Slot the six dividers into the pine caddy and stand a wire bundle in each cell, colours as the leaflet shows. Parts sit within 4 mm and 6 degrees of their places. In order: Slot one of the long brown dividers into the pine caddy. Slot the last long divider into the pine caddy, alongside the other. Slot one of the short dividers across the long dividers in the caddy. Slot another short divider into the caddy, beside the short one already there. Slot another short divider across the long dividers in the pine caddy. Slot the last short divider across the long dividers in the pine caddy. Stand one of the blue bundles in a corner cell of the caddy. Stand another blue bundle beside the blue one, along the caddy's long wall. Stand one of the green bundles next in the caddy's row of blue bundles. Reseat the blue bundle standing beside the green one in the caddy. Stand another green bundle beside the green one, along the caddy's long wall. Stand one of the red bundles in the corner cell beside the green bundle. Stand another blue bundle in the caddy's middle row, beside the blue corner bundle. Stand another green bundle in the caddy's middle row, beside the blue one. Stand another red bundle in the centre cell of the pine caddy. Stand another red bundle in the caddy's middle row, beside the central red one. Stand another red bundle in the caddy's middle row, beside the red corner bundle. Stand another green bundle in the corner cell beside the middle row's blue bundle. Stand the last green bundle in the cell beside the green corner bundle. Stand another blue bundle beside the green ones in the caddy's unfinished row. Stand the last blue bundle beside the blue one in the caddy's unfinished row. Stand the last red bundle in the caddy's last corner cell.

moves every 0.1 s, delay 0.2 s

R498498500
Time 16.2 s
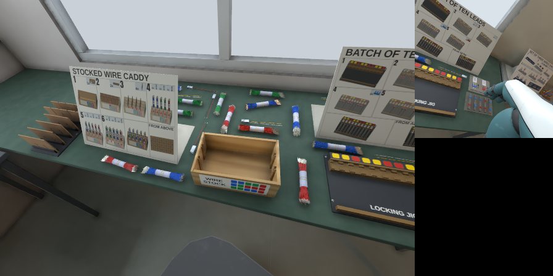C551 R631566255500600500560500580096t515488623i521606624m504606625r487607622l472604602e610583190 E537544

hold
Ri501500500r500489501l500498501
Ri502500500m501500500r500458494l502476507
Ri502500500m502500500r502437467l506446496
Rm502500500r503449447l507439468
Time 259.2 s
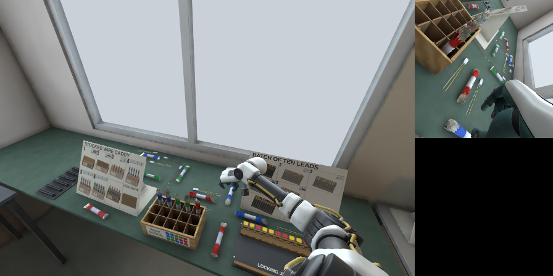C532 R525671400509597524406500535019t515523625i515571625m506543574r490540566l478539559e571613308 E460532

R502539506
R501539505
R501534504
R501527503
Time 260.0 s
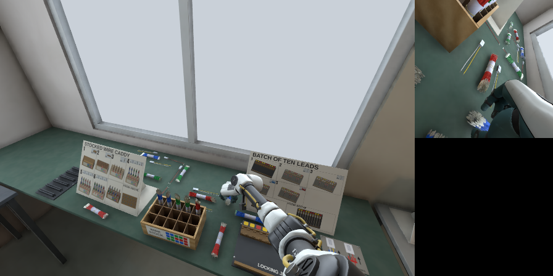C533 R527697404509597524406500535019t515523625i515571625m506543574r490540566l478539559e552620312 E460532

R500498498
hold
hold
hold
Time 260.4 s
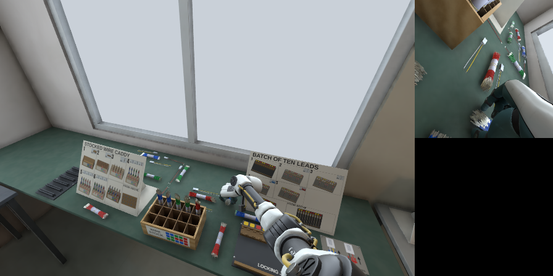C533 R527697404509597524407500536019t515523625i515571625m506543574r490540566l478539559e551620312 E460532

hold
hold
R500497498
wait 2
R500498499
hold
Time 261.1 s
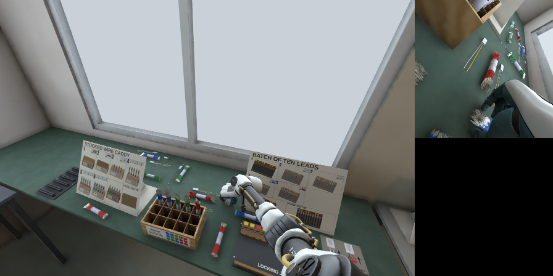C533 R527697404510597524407500536019t515523625i515571625m506543574r490540566l478539559e552621312 E460532

Rt500506500i500495500
hold
Ri500495500
Rt500505500i500495500
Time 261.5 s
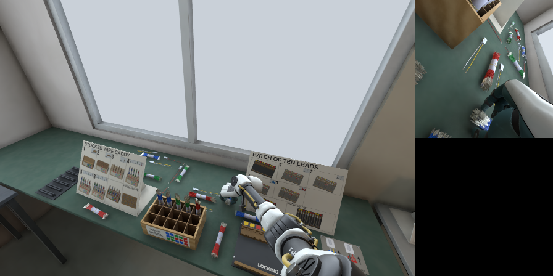C533 R527697404510597524407500536013t515527625i515568626m506543574r490540566l478539559e552620312 E460532

Ri500495500
Rt500502499i500497499
Rt500503499i500496499m500500498r500500498l501500498
Rm500500497
Rt500506499i500495499r500500497l501500498
Rm500500497r500501498l500501498
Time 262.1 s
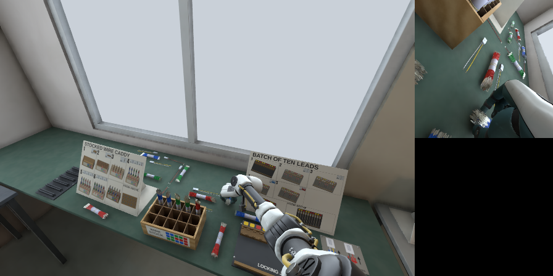C533 R527697404510597524407500536011t515529625i515566626m506543572r490540564l479539558e552620312 E460532

hold
hold
R499488498500501501500
R499477498
R500463498498501501500
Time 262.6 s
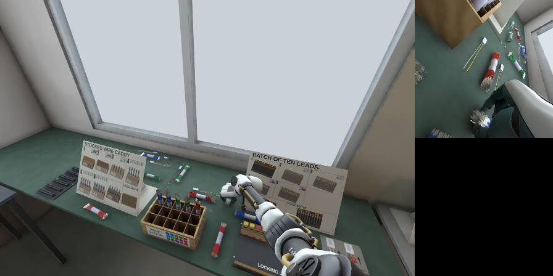C533 R527695404509597524407500536010t515529625i515565626m506544569r490541562l479540556e553620311 E460532

R500454498496500502500
R501447500493500503500
R501445501491500503500
R500449501489500504500
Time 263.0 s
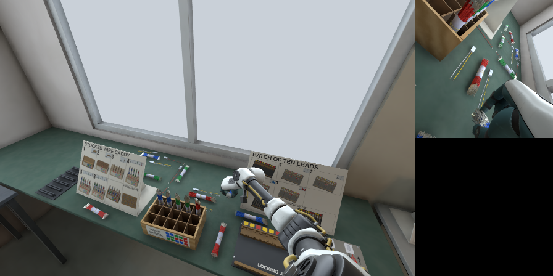C533 R527679404507598519407499537010t515529625i515565626m506544569r490541562l479540556e562616311 E460532

R500454501488500504500
R500464501490500504500
R500473500492500504500
R500484499495500502500
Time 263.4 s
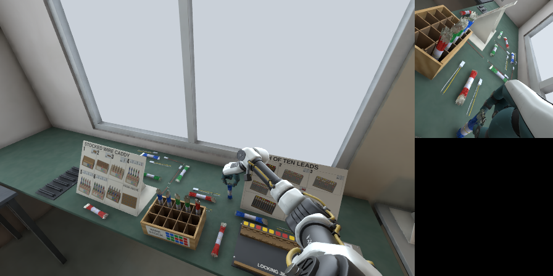C533 R527662404502600504407500537010t515530625i515565626m506544569r490541562l479540556e565607317 E460532

hold
hold
hold
hold
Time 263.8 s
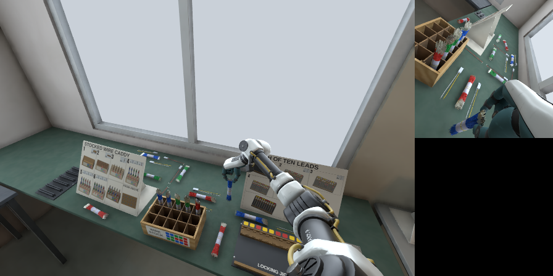C533 R527658404500600500407500537010t515530625i515565626m506544569r490541562l479540556e564606319 E460532

R491493498501498500500t500506498i501493498
R481487498502496500500t501512497i502488497m500500499r499500499l500500499
R469481497502493500500t502518494i503482494m500500497r499500497l500500498
R462476496503492501500t502519494
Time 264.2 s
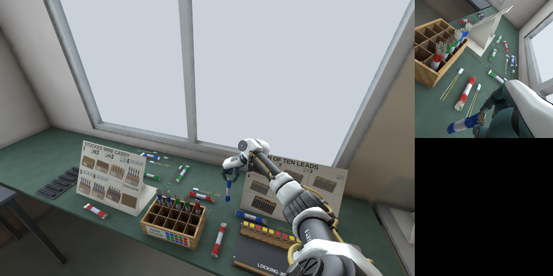C533 R522655404500600501406499533009t515530625i515565625m506544569r490541562l479540556e563606319 E460532

R457473495503491501500m500500497r500501497l501501498
R453470494504491501500m500500497r500501497l501501498
R453469494505491501500l500501498
R453468493505492502500
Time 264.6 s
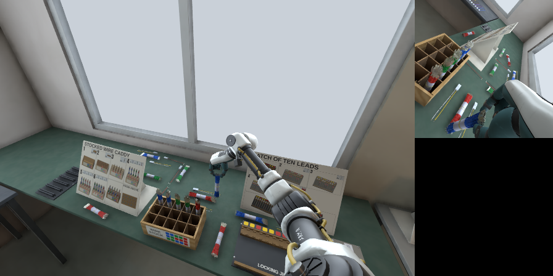C533 R504645403498600506402497521009t515530624i515565625m506544565r490541558l479541553e554608322 E460532

R453468491505492502500m500501498r500501498l500500498
R454468490505493502500
R455469489505494502500
R455469488504494503500
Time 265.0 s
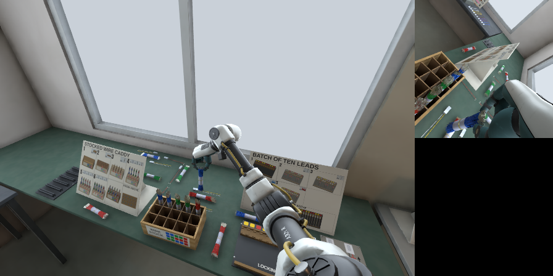C533 R488634400495599512401494511009t515530624i515565625m506544563r490542556l478541551e542610324 E460532

R454469486503495503500
R454471484503495502500
R454473482501496502500
R454476479499497502500
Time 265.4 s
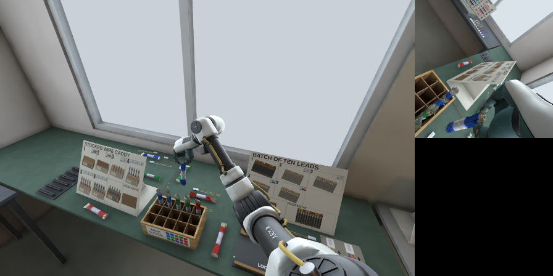C533 R469623396490598517401490503009t515530624i515565625m506545563r490542556l478541551e527611325 E460532

R454483475496498500500
R455491473494498498500
R461500474492500496500
R470507477491501494500
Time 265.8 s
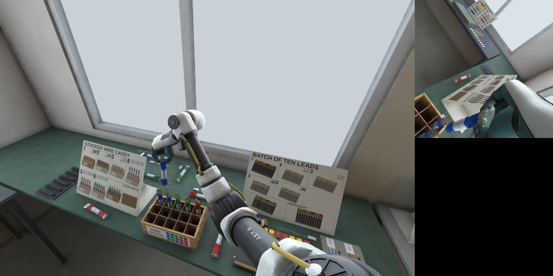C533 R448616386490599510400490500009t515530624i515565625m506545563r490542556l478541551e509610322 E460532

R480511483492502493500
R488510488495502493500
R495506493
hold
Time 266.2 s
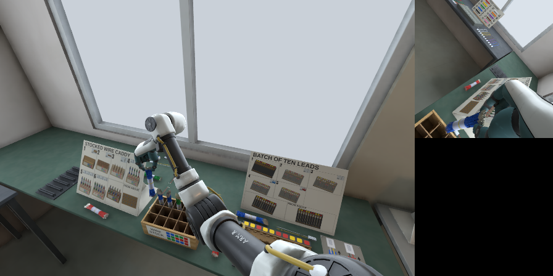C533 R442621380499600501400499503009t515530624i515565625m506545563r490542556l478541551e498608319 E460532

R500498498500500500500
hold
hold
Rr500501500l501499502
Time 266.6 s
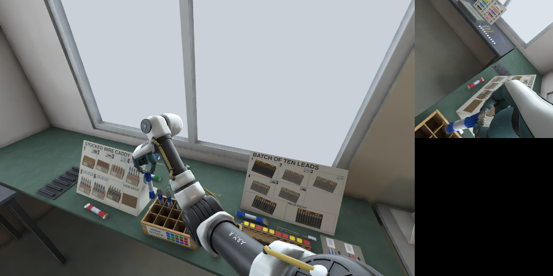C533 R441621379500600500400500503009t515530624i515565625m506545563r490542556l478541551e497608318 E460532

hold
hold
Rl501499501
Rl501499501
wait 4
R500506499502500500500
R500513499504500501500
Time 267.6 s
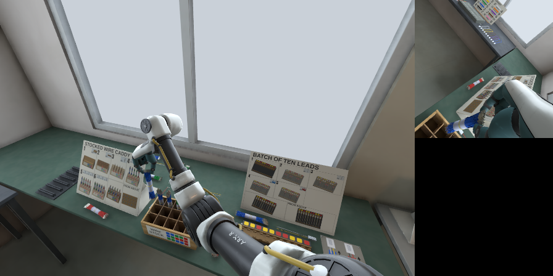C533 R441621379500600500400500503009t515530624i515565625m506545563r490543556l479539553e497608318 E460532

R500519499505500501500
R500519499505500501500
R500516499504500501500
R500511499503500500500
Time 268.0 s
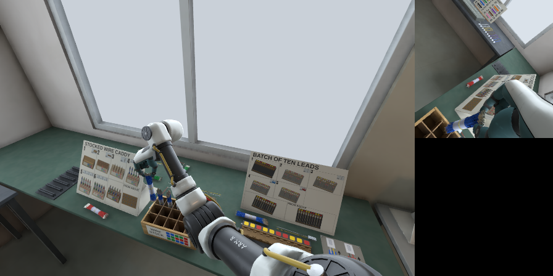C533 R441628380499600506400499503009t515530624i515565625m506545563r490543556l479539553e499613315 E460532

R500505499502500500500
hold
hold
R500498498
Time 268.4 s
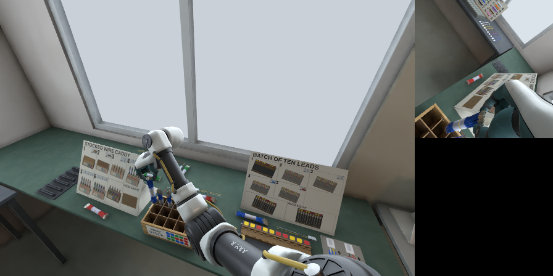C533 R441632380498600509400498503009t515530624i515565625m506545563r490543556l479539553e499615314 E460532

hold
hold
R500507498
R500517498
R500529498
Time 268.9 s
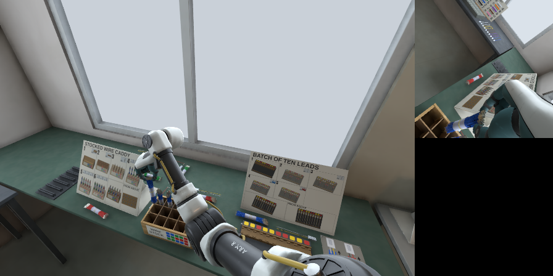C533 R441633380498600509400498503009t515530624i515565625m506545563r490543556l479539553e500615313 E460532

R500536498
R500541498
R500541498
R500536498501500500500
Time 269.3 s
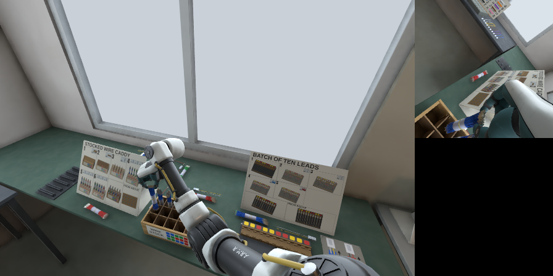C533 R441648380499600509400498503009t515530624i515565625m506545563r490543556l479539553e501619310 E460532

R500530498
R500521499
R500514499
R500506499
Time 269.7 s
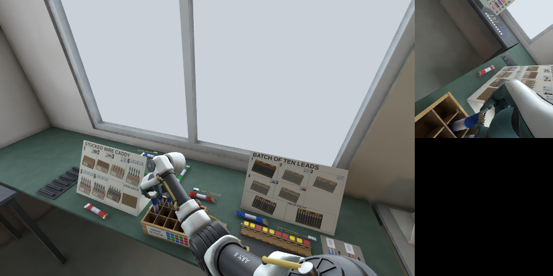C533 R441661380499600509400498503009t515530624i515565625m506545563r490543556l479539553e502622308 E460532

hold
hold
hold
Rt501509498i501491498l500499501
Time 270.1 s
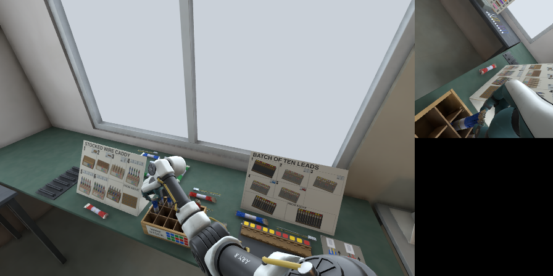C533 R441663380499600509400498503009t515530624i515565625m506545563r490543556l479539553e503622308 E460532

Rt500501500i500499500l500500501
Rt500498500i500502500l500501500
Rt500496500i500504500l500501500
Rt500496500i500504500
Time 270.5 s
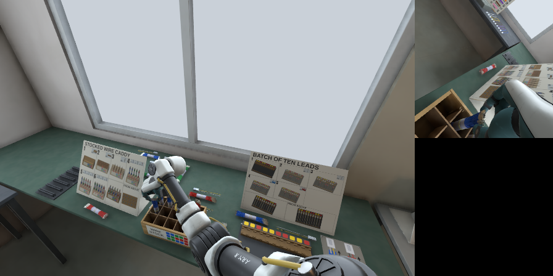C533 R441663380499600509400498503012t515529625i515566626m506545563r490543556l479539553e503622308 E460532

Ri500503500
Rt500498500i500501500m500499503r500498502l501500502
Rm500499507r500499503l500500502
Rt500499500m500499509r500498507
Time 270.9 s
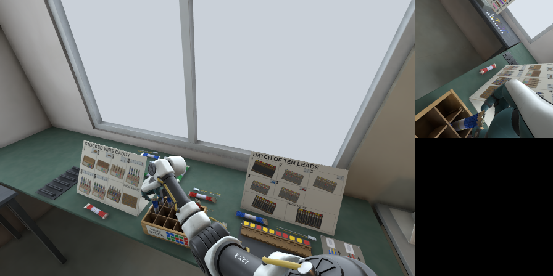C533 R441663380499600509400498503017t515525625i515570626m506544564r490542557l479540554e503622308 E460532

Rl500500502
Rm500500502r500499503
Rm500500502r500500502
Rm500500502r500500502l500500502
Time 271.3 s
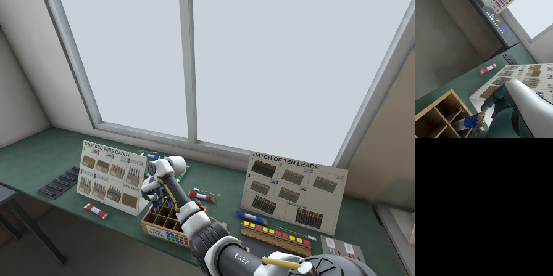C533 R441663380499600509400498503017t515524625i515570626m507543572r490541564l478540556e503622308 E460532

hold
Rm500501502r500500502
R500497498t500499500i500501500l501500502
R500488498
R500479499
R502472502501501501500t500499500
R507473506501503501500
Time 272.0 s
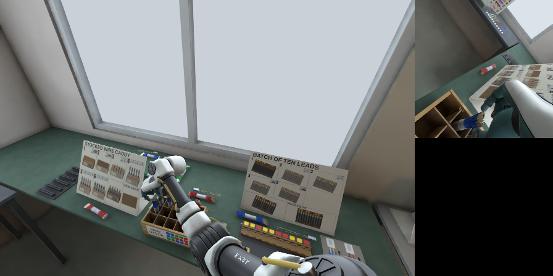C533 R441659380498600510400498503019t515524625i515571626m507544574r490541566l479539559e503622308 E460532

R519478515502506502500
R530486523503509502500
R540495526503511501500
R544502525503511500500
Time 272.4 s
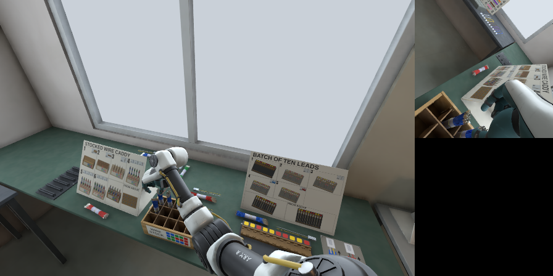C532 R448651386497599513401496511019t515523625i515571626m507544574r490541566l479540560e508621311 E460532

R547509522503510499500
R548513519503510498500
R548517515502509498500
R548519513502508498500
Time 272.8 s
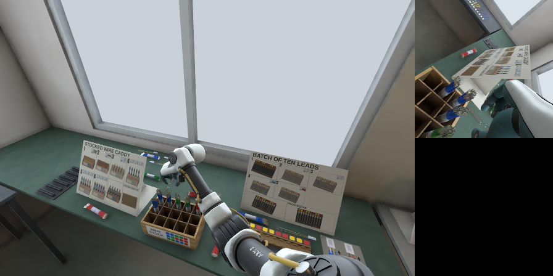C533 R467654396500599516403496525019t515523625i515571626m507544574r490541566l479540560e522623313 E460532

R548520511502507498500
R549521509503507498500
R549521507503507497500
R549521506503507497500
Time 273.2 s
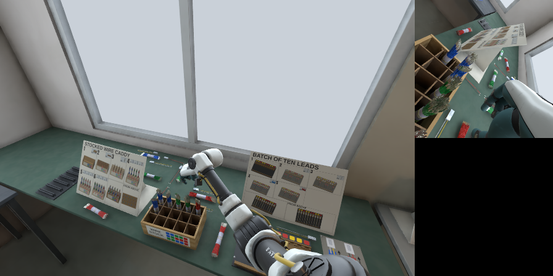C533 R484662401504598518406498534019t515523625i515571626m507544574r490541566l479540560e537624312 E460532

R549521505503507497500
R547520503503506497500
R543517502503505497500
R538514501503505497500
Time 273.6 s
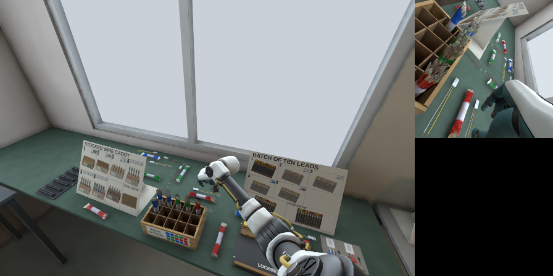C533 R507672404511597522410500544019t515523625i515571626m507544574r490541566l479540560e551623309 E460532

R530510500502504498500
R523507500502503498500
R512503500
hold
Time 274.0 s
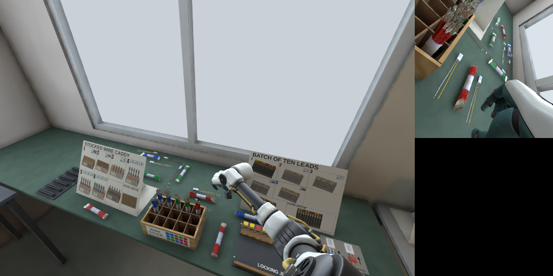C533 R519677405514596524413501549019t515523625i515571626m507544574r490541566l479540560e558621307 E460532

R499498499500500500500
R499498499
hold
B502500501
B507499505
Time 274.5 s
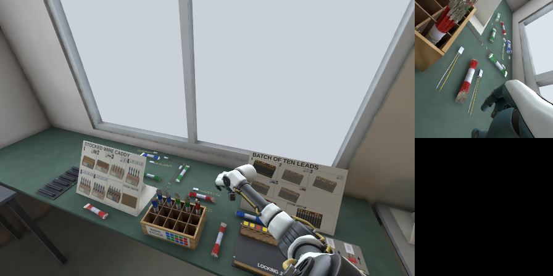C533 R521678405515596524413501549019t515523625i515571626m507544574r490541566l479540560e559621307 E460532

B515497510
B523494514
B530493518
B536492523
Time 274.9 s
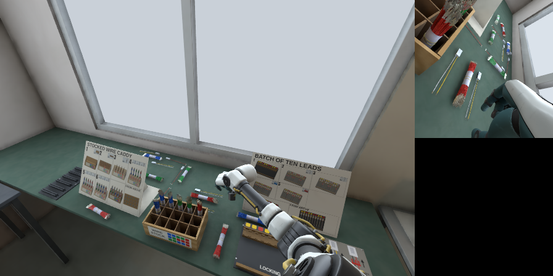C532 R521677406515596525413501549019t515523625i515571626m507544574r490541566l479540560e557622311 E460532

B540491526
B545491528
B547491530
B548490531
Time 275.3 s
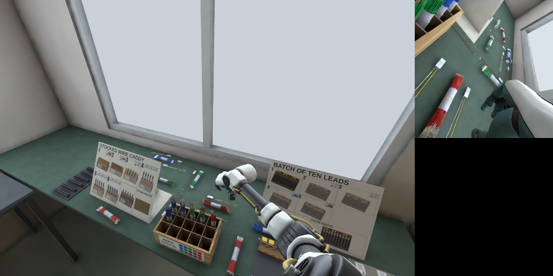C532 R521678405515596524413501549019t515523625i515571626m507544574r490541566l479540560e558621307 E460532

B548490530
B545491528
B543491527
B537492524
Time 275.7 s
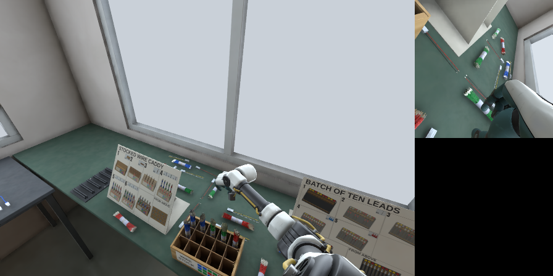C533 R521678404515596524413502549019t515523625i515571626m507544574r490541566l479540560e557621310 E460532

B532493520
B525494516
B518496512
B510498507
